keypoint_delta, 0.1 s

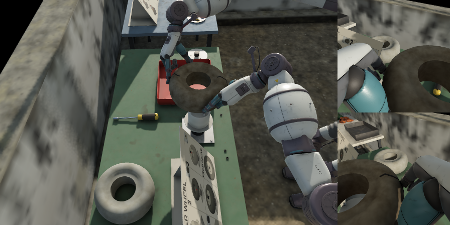R 16 771 802, 38 82 -42, -74 0 -67, 86, tips 17 -15 151, 18 129 152, 8 55 91. L 153 777 651, -40 83 40, 70 -1 71, 87, tips 10 16 150, 17 -130 152, 9 -55 84. Base. Camera 1043, -4 80 60, 100 4 0

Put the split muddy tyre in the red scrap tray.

R507499561487500478499501509t504507502i504493503m500500497 L474497549508500493515500529t511493503i504506503m500499498 B500500500
